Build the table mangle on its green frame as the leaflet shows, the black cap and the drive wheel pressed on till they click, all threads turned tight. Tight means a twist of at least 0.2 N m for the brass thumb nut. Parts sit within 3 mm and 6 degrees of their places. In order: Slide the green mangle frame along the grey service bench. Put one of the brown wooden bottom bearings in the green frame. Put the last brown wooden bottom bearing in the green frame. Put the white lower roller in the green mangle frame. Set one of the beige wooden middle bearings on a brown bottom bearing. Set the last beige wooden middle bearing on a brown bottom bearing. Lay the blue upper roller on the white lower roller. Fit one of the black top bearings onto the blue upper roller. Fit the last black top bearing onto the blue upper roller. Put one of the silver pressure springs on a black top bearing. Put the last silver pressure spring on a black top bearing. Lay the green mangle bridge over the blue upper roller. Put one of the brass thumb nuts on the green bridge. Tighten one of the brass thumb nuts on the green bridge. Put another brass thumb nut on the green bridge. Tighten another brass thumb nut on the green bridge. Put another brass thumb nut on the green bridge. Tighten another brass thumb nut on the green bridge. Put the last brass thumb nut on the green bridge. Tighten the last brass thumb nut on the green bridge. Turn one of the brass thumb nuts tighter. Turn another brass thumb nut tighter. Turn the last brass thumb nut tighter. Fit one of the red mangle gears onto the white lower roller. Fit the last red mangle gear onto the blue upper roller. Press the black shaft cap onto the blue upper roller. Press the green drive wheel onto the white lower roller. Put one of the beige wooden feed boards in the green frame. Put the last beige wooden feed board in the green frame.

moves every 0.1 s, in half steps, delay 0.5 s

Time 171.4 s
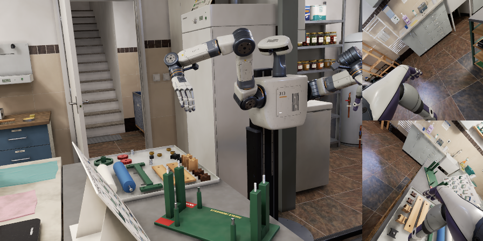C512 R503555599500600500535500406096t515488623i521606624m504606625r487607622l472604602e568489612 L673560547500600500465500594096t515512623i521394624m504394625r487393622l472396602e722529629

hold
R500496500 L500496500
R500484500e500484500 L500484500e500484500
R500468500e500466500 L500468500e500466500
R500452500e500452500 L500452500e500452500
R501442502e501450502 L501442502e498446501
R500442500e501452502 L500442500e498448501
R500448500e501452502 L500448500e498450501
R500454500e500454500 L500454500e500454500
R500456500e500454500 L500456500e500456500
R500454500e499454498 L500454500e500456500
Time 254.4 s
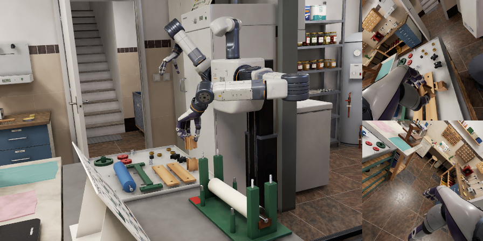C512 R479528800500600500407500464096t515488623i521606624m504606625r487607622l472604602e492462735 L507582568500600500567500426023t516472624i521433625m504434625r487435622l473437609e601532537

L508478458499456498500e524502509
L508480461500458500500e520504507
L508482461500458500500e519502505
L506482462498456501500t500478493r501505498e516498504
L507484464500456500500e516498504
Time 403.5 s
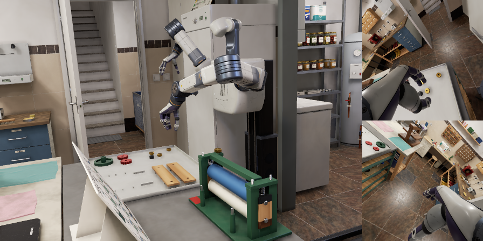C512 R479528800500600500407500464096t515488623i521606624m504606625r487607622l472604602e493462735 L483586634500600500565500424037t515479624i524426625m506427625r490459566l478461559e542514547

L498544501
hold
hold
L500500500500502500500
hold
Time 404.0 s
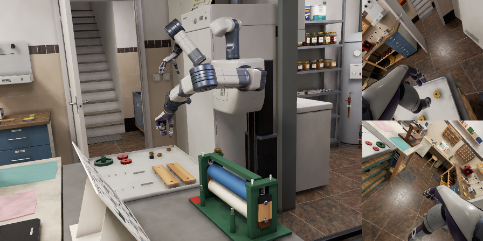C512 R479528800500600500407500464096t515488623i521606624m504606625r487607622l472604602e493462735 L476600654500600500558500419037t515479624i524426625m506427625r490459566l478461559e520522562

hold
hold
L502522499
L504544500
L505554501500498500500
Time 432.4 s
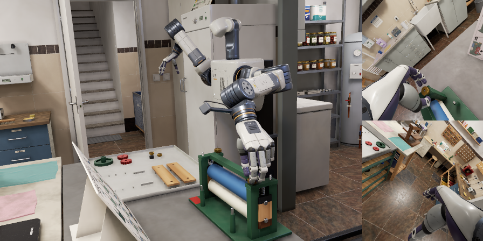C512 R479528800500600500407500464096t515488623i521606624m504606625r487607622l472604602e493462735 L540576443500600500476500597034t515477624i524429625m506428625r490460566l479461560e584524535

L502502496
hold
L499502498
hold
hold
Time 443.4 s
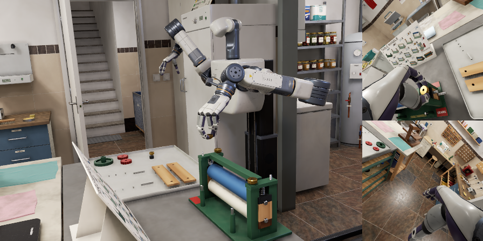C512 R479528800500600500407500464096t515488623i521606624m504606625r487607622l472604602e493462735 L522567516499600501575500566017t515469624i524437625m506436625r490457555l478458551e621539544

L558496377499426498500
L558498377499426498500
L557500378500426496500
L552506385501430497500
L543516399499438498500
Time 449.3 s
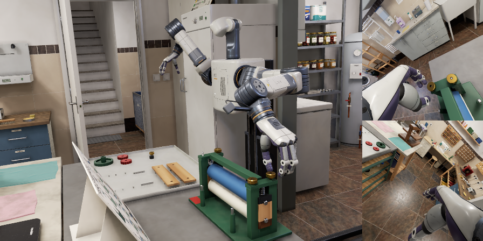C512 R480528800500600500407500464096t515488623i521606624m504606625r487607622l472604602e493462735 L558577453499600499444500583028t514474624i524432625m506432625r490459566l479461560e599527537

L533502469i500501500m500504499
L546500499i500499500m500501500
L552500523i500499500
L551500533t498500500
L534502543t492498499
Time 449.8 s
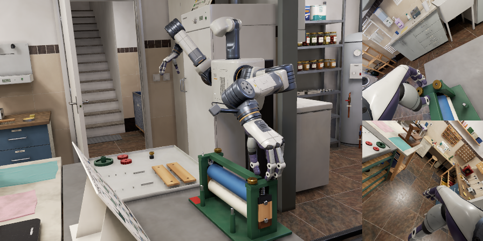C512 R479528800500600500407500464096t515488623i521606624m504606625r487607622l472604602e493462735 L549577446500600500444500583028t515474624i523432625m506430625r490459566l479461560e586524535

L503500549t491493498
L467500531t497496499
L452500497t500499500e458480494
L447500475
L442496467t502501501
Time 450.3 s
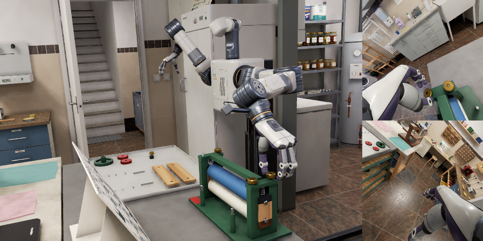C512 R479528800500600500407500464096t515488623i521606624m504606625r487607622l472604602e493462735 L558577448500600499445500583033t519480625i524432625m506432625r490459566l479461560e594526536

L468500461i500506499
L500500452
L521500460m500504499
L518500478i500499500m500501500
hold
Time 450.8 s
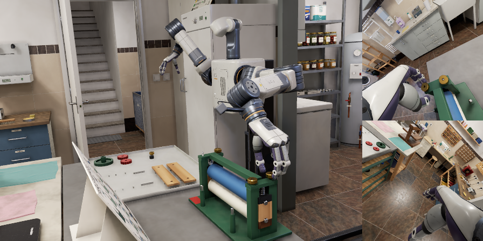C512 R480528800500600500407500464096t515488623i521606624m504606625r487607622l472604602e493462735 L553577450500600499444500583031t514474624i524428626m506429626r490459566l479461560e594525536

L499500498
hold
hold
L518500511
L536500523
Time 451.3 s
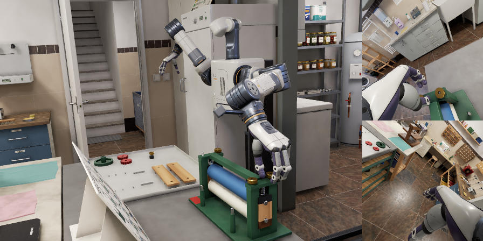C512 R479528800500600500407500464096t515488623i521606624m504606625r487607622l472604602e493462735 L552577442499600500444500583028t515475625i523432625m506432625r490459566l479461560e581524535

L551502533
L549502537t496499499
L528502544t491496499
L494500545t493492498
L462500522t499497499
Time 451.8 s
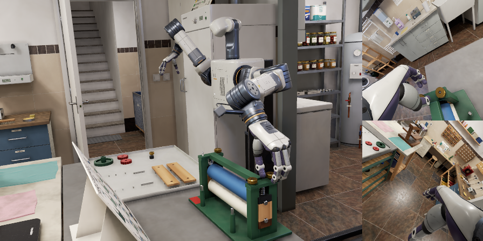C512 R479528800500600500407500464096t515488623i521606624m504606625r487607622l472604602e493462735 L553577443500600499445500583029t516475625i523431625m506432625r490459566l479461560e583524535

L450502494t501500500
L446500474i500501500m500499500e429476492
L446498466i501505500
L475496457i500507500
L508500454i500502500m501506499
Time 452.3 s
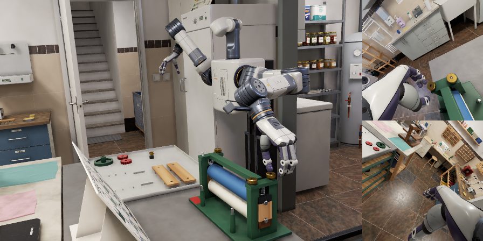C512 R480528800500600500407500464096t515488623i521606624m504606625r487607622l472604602e493462735 L558577453499600499444500583027t513474624i523431625m506432625r490459566l479461560e600527537

L539500475
L549500504i500499500m500501500
L552500526
L549502534
L526502545t492495499
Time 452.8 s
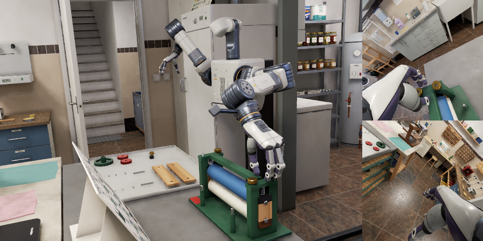C512 R479528800500600500407500464096t515488623i521606624m504606625r487607622l472604602e493462735 L549577446500600500444500583029t514475624i524433626m506430625r490459566l479461560e585524535

L493502548t494491499
L461500525t499497500
L452500493t501500500
L445498472e425476490
L446496466e420476493
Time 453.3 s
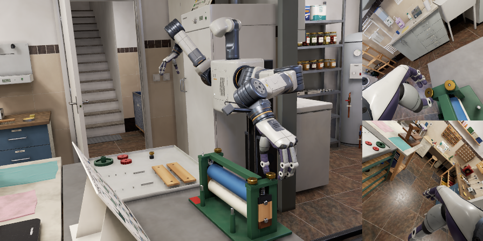C512 R479528800500600500407500464096t515488623i521606624m504606625r487607622l472604602e493462735 L559577448500600499444500583032t517479625i524432626m506432625r490459566l479461560e594526536

L473498458i500506499
L508500454i500502499
L538502474m500503499
L549500504i500499500m500501500
L552502526500500500500
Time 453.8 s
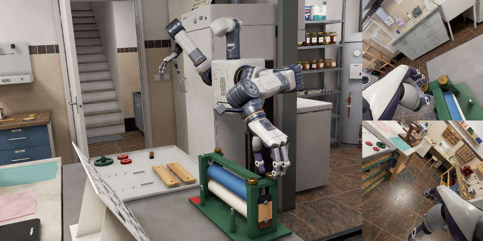C512 R480528800500600500407500464096t515488623i521606624m504606625r487607622l472604602e493462735 L552577450500600500444500583031t515475624i524429626m506428626r490459566l479461560e593525536

L549502534
L526502545t492495499m500499500
L493500548t493492499
L461500525t498497500
L452500493t501500500
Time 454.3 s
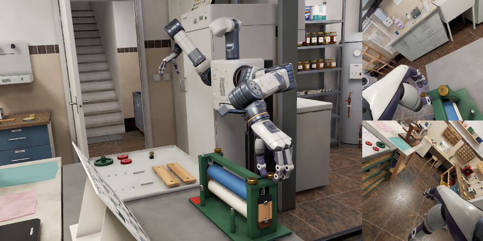C512 R479528800500600500407500464096t515488623i521606624m504606625r487607622l472604602e493462735 L554577445499600500445500583030t521477625i524432625m506432625r490459566l479461560e587524535

L446498471e426476492
L446496466i500505499e421476495
L473498458i500506499m500502500
L508500454i500502500m501506499
L539502475i500500501m500503499
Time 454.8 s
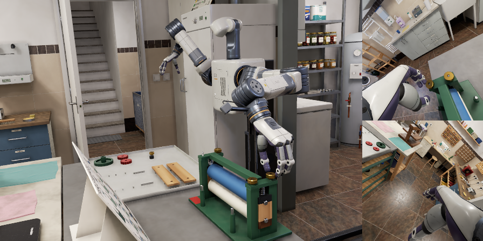C512 R480528800500600500407500464096t515488623i521606624m504606625r487607622l472604602e493462735 L556577453500600500444500583029t513474624i523429626m506431625r490459566l479461560e599527537

L546502504i500499500
L534502515
Lm500499500
Lt492497500
Lt491495499
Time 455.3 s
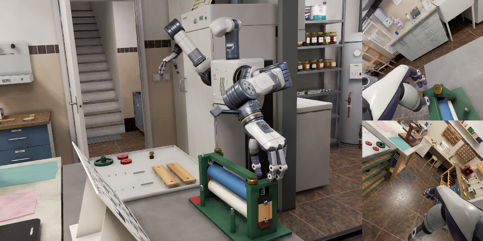C512 R479528800500600500407500464096t515488623i521606624m504606625r487607622l472604602e493462735 L551577444500600500444500583027t515475624i524433625m506432626r490459566l479461560e583523535

L508502498t490494499
Lt491492498
Lt491491498
L512502500t492489498
L526502508t493488498
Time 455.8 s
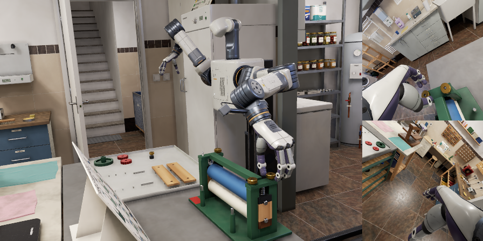C512 R479528800500600500407500464096t515488623i521606624m504606625r487607622l472604602e493462735 L555577446499600500445500583032t521479625i524432625m506432625r490459566l479461560e589524535

L540502521t494487497
L527502535t496486497
L494502545t501491498
L460500527t505503501
L449498499t505507502
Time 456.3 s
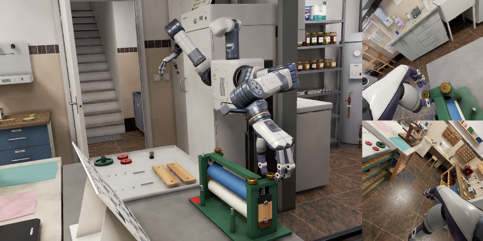C512 R479528800500600500407500464096t515488623i521606624m504606625r487607622l472604602e493462735 L555577446499600500445500583034t514481625i524432625m506431625r490459566l479461560e590524535

L447496475t504507502
L446496466e421476495
L472498456i500508499
L503500452i500502500m501506499
L532502472t503500500
